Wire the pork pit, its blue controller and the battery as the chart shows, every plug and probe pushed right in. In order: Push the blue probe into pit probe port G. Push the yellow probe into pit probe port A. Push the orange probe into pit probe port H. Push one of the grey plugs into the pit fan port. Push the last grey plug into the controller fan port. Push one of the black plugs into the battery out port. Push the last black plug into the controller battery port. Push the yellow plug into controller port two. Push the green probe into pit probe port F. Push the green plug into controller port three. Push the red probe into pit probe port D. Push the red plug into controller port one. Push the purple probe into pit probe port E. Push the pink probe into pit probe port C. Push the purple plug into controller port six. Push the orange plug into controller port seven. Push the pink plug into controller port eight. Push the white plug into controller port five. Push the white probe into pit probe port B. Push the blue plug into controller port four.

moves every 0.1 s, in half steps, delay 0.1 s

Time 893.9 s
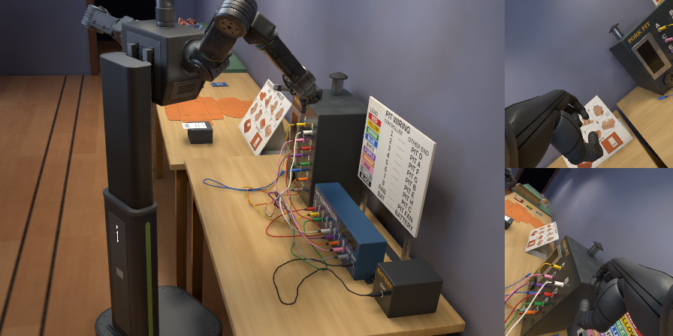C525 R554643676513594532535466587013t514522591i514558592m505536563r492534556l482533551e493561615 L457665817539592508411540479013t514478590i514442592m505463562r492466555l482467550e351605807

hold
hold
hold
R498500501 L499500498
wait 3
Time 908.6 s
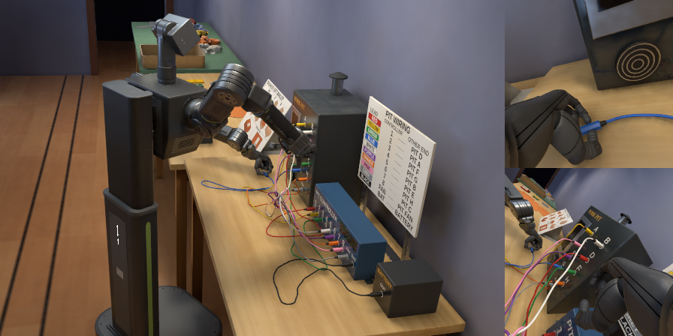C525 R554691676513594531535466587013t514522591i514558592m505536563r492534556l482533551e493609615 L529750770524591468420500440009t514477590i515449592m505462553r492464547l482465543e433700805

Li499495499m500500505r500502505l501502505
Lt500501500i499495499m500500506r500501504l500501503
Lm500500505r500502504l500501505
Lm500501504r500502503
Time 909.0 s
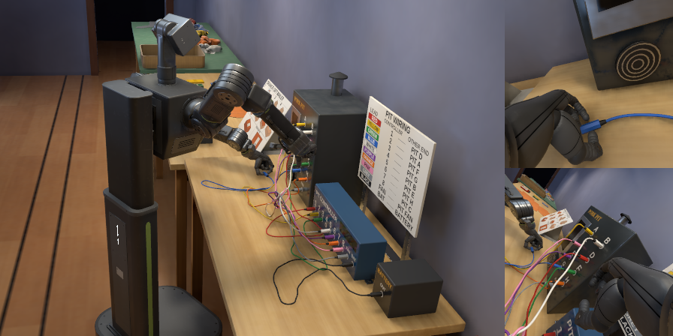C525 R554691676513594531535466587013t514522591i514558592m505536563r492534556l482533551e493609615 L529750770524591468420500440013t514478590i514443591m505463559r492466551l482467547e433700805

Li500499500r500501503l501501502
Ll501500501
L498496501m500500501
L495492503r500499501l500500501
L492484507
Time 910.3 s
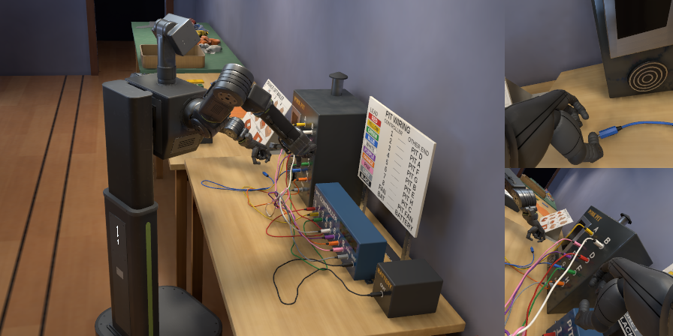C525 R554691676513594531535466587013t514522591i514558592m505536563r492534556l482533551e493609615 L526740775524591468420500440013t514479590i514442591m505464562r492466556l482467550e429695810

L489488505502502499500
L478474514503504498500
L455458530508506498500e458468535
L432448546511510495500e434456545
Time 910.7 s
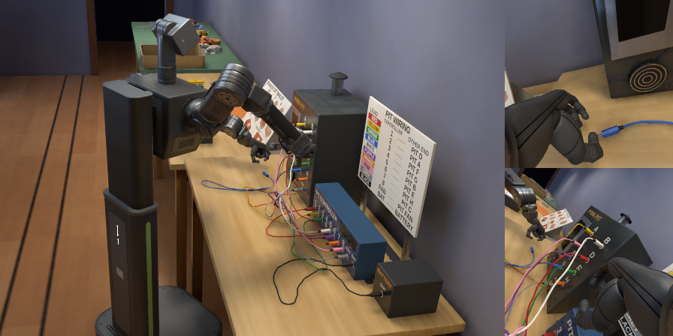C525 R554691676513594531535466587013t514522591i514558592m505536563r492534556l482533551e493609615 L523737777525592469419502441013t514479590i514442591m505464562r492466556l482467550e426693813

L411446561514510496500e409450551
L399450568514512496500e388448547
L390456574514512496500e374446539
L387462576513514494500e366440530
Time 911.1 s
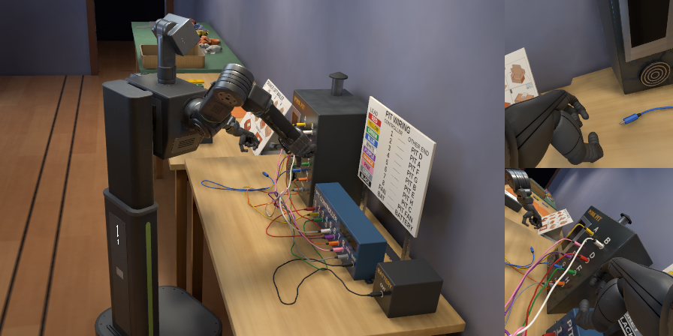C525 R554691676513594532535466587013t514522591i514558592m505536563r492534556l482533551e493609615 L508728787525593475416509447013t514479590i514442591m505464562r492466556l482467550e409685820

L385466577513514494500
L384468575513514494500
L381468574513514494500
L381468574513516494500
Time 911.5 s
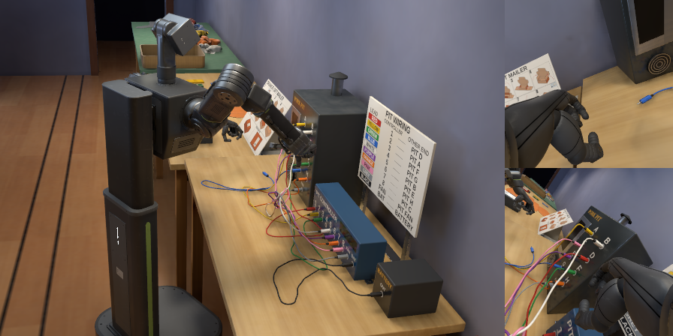C525 R554691676513594532535466587013t514522591i514558592m505536563r492534556l482533551e493609615 L489723800527594480412515454013t514479590i514442591m505464562r492466556l482467550e386675822

L381468574515516493500
L382466572515516493500
L381462570519514493500
L381460565523514491500
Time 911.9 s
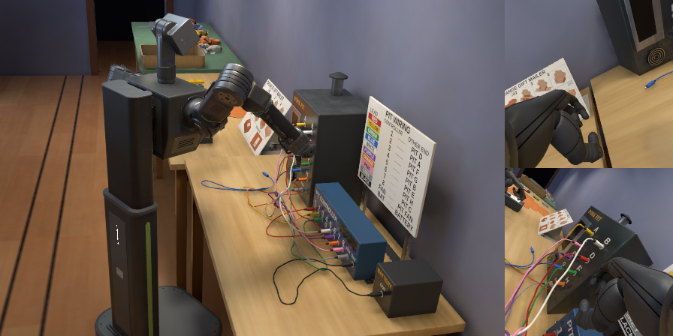C525 R554691676513594531535466587013t514522591i514558592m505536563r492534556l482533551e494609615 L470718812529595486409522464013t514479590i514442591m505464562r492466556l482467550e364664816

L384458559530512491500
L391460548534512491500
L410470533534510494500
L433480520528506497500
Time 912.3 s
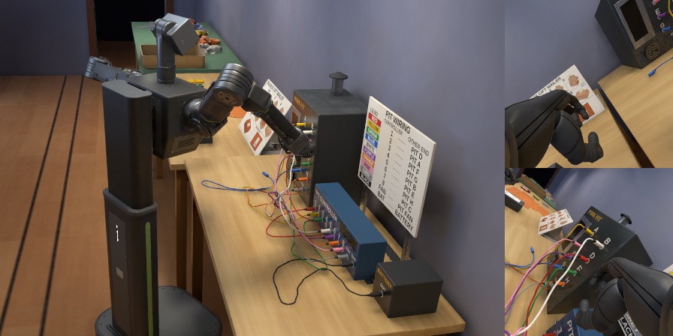C525 R554691676513594531535466587013t514522591i514558592m505536563r492534556l482533551e494609615 L452711821533594501409532475013t514479590i514442591m505464562r492466556l482467550e347654803

L461492509518504499500
hold
L494500501
hold
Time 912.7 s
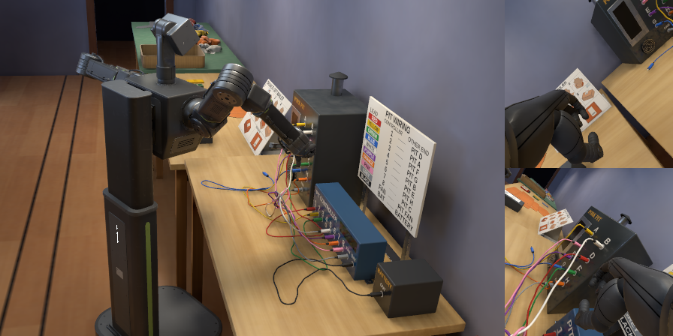C525 R554691676513594531535466587013t514522591i514558592m505536563r492534556l482533551e494609615 L447710822534594508408535479013t514479590i514442591m505464562r492466556l482467550e344651799

hold
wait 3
L502500499
hold
hold
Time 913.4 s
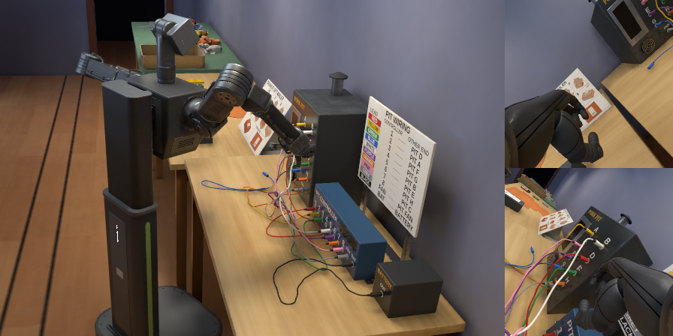C525 R554691676513594531535466587013t514522591i514558592m505536563r492534556l482533551e494609615 L448710822534594508408534479013t514479590i514442591m505464562r492466556l482467550e344651800

L499500498
L499500498
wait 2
B499503500
B496512500
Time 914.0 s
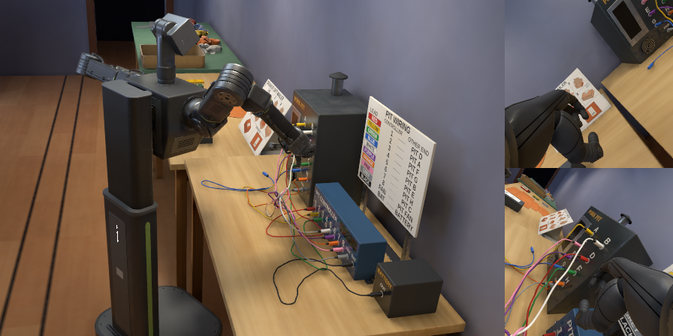C525 R554691676513594531535466587013t514522591i514558592m505536563r492534556l482533551e493609615 L448711822534594508408534479013t514479590i514442591m505464562r492466556l482467550e344651800

B491525500
B487538500
B483549500
B481556500
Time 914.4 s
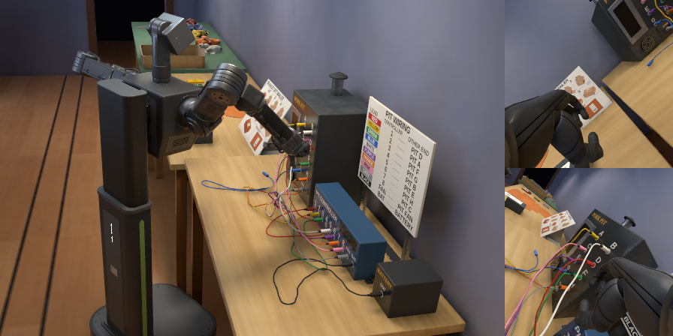C525 R543691681513594532535466587013t514522591i514558592m505536563r492534556l482533551e479609622 L437710828533594508408534479013t514479590i514442591m505464562r492466556l482467550e330651807

B480559500
B480559500
B481556500
B483548500
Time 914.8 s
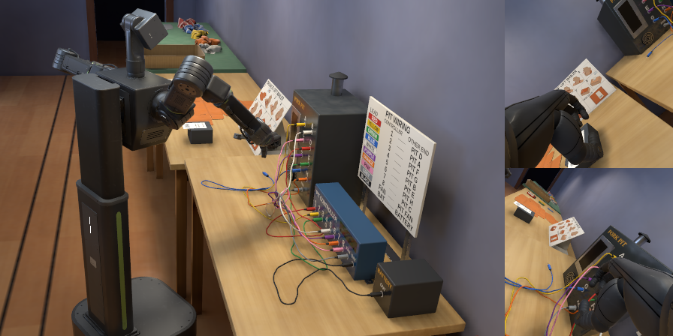C525 R520690694513594531535466587013t514522591i514558592m505536563r492534556l482533551e457609634 L413711841534594507408534479013t514479590i514442591m505464562r492466556l482467550e307651819

B487538500
B491526501
B496513500
hold
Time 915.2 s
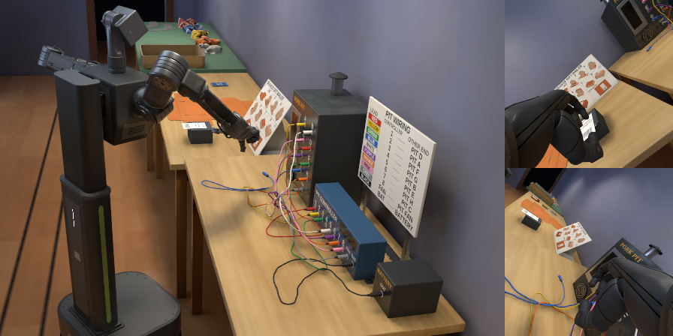C525 R505690702513594531535466587013t514522591i514558592m505536563r492534556l482533551e446609640 L399711848534594507409535479013t514479590i514442591m505464562r492466556l482467550e296651825

hold
hold
hold
hold
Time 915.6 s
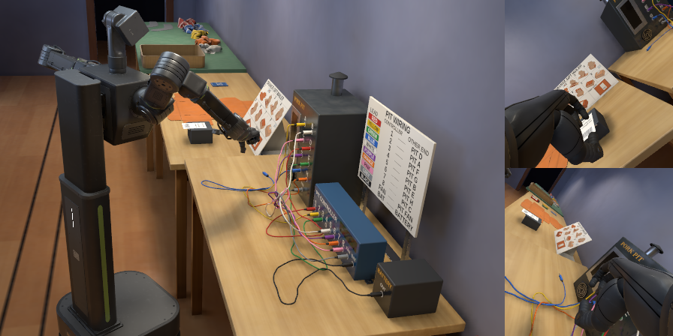C525 R507691701513594531535466587013t514522591i514558592m505536563r492534556l482533551e446609640 L401710847533594508408534479013t514479590i514442591m505464562r492466556l482467550e297651825

hold
hold
hold
R502500503503504505500
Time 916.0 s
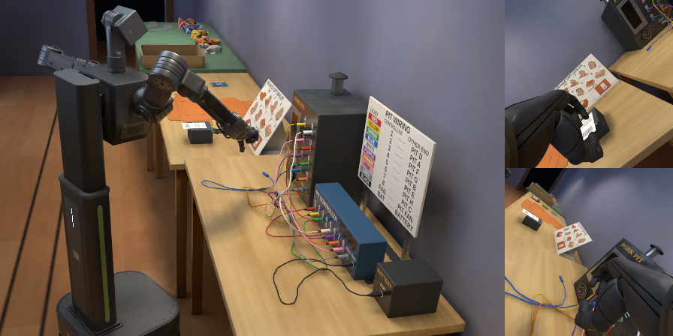C525 R506691701513594531535466587013t514522591i514558592m505536563r492534556l482533551e446609640 L400711848534594508408534479013t514479590i514442591m505464562r492466556l482467550e296651825

R503500512506510510500
R506510529512518521500
R511526545516526530500
R519550561519530535500
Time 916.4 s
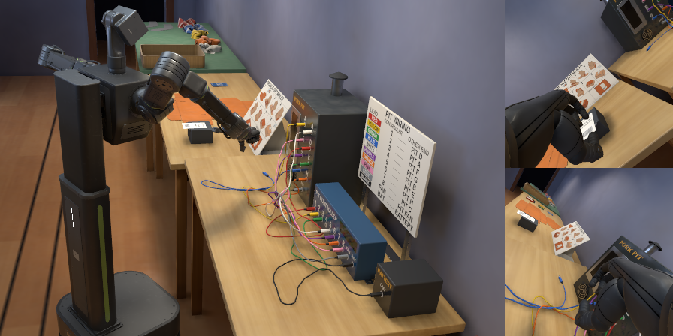C525 R507691704508593535543465583013t514522591i514558592m505536563r492534556l482533551e450611640 L400711848534594508408534479013t514479590i514442591m505464562r492466556l482467550e296651825

R525570572518532538500
R529582578516530535500
R532586584514530534500
R535584589510530532500
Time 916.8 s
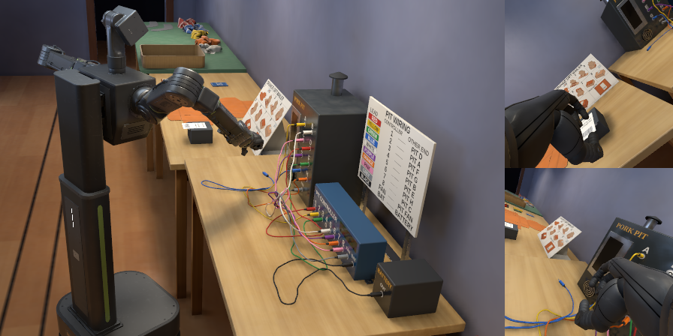C525 R511703716496590544563469571013t514522591i514558592m505536563r492534556l482533551e463627637 L400711848534594508408534479013t514479590i514442591m505464562r492466556l482467550e296651825

R538578597507528531500
R539566603506526529500
R542556608505524527500
R549546611503522524500
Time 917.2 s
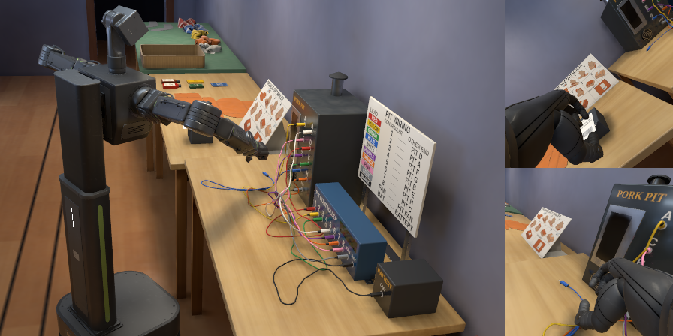C525 R516715732486586549578479559013t514522591i514558592m505536563r492534556l482533551e476650639 L400711848533594508408534479013t514479590i514442591m505464562r492466556l482467550e296651825

R555542609499520522500
R559550600494516520500
R557562587490512518500
R550578563488508514500
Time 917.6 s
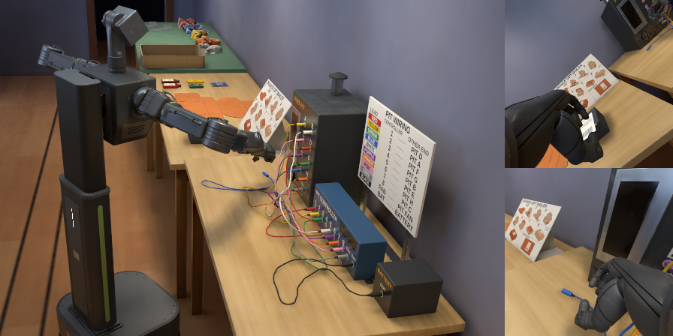C525 R525724750480584550586491550013t514522591i514558592m505536563r492534556l482533551e488665653 L400711848533594508408534479013t514479590i514442591m505464562r492466556l482467550e296651825

R539588542487504510500
R527580521489502505500
R517562508
R508536502
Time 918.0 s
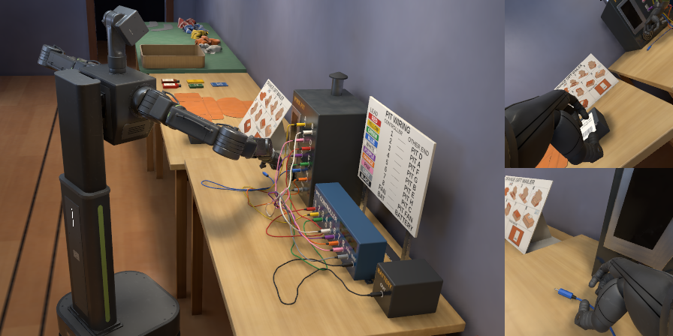C525 R531737757475586545587500549013t514522591i514558592m505536563r492534556l482533551e493673662 L400711848533594508408534479013t514479590i514442591m505464562r492466556l482467550e296651825

R503518498497502499500
hold
hold
hold
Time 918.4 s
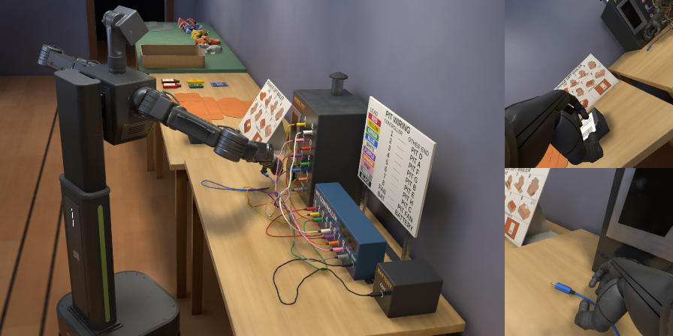C525 R532741757476587544588500548013t514522591i514558592m505536563r492534556l482533551e493674663 L400711848534594508408534479013t514479590i514442591m505464562r492466556l482467550e296651825

hold
R498504515
R494512532
R489522556
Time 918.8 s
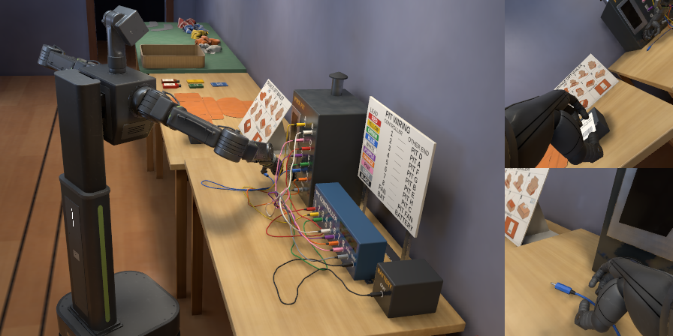C525 R531742759476587544588500548013t514522591i514558592m505536563r492534556l482533551e493675665 L400711848534594508408534479013t514479590i514442591m505464562r492466556l482467550e296651825

R488530566
R490532557501500497500
R492530537
R494528518
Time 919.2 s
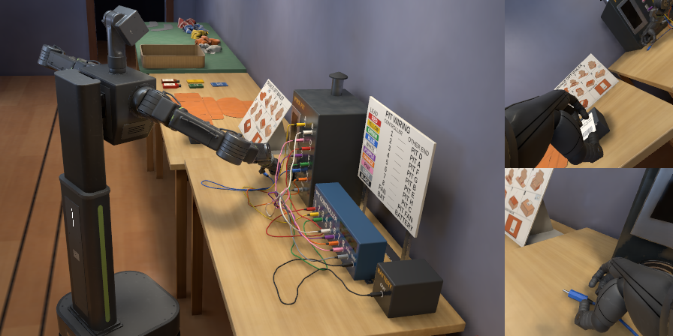C525 R530747768476587544588500548013t514522591i514558592m505536563r492534556l482533551e495681673 L400711848533594507408534479013t514479590i514442591m505464562r492466556l482467550e296651825

R496526505
R499522498
R499516498
R499510498
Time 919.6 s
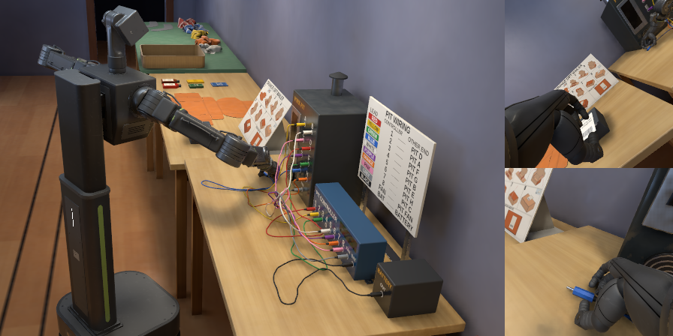C525 R530751769476587544588499548013t514522591i514558592m505536563r492534556l482533551e494683674 L400711848534594508408534479013t514479590i514442591m505464562r492466556l482467550e296651825

hold
hold
hold
hold
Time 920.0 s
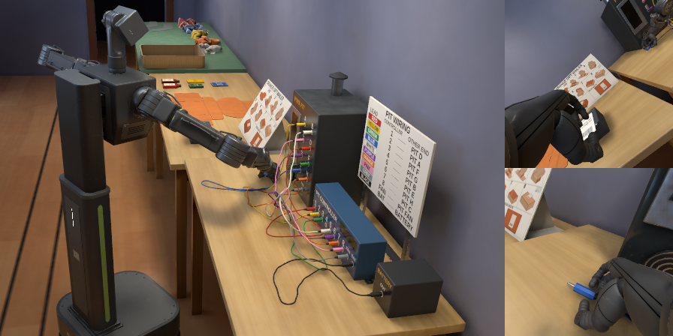C525 R530751769477587544588499548013t515522591i514558592m505536563r492534556l482533551e494684674 L400711848534594508408534479013t514479590i514442591m505464562r492466556l482467550e296651825

Rt500505500i501495500
hold
Ri500495500
Ri500495500
Ri500495500
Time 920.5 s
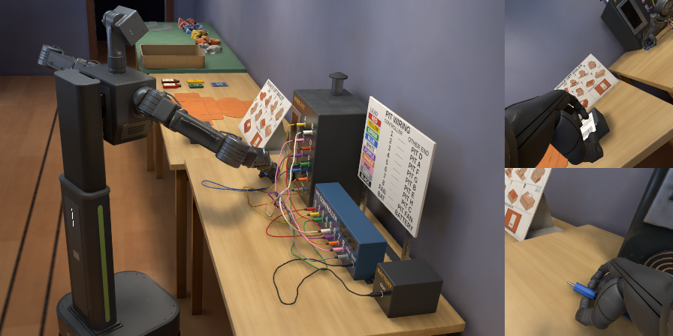C525 R530751769477587544588499548006t515526591i515552592m505536563r492534556l482533551e494684674 L400711848534594508408534479013t514479590i514442591m505464562r492466556l482467550e296651825

Rt500501500i501495500
Rt499501500i500500499
Rt500501499i501497499m500500499r500500499l500500499
Rt500505498i501494497m500500497r500500497l500500498
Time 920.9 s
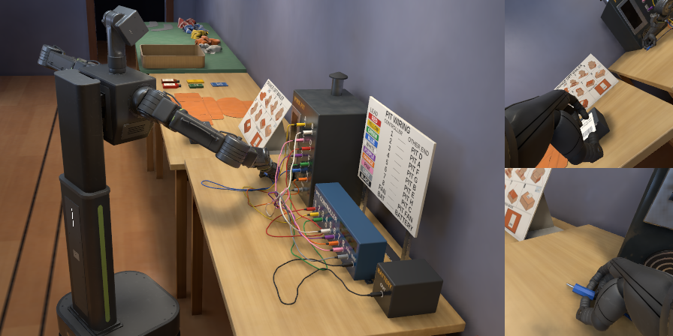C525 R530751769477587544588499548004t515526591i515550592m505536563r492534556l482533551e494684674 L400711848534594508408534479013t514479590i514442591m505464562r492466556l482467550e296651825

Rl501500498
Rt500503498i500496498m500500497l501500498
Rt500502499i500497499m500500497r500500498l501500498
Rr500500498
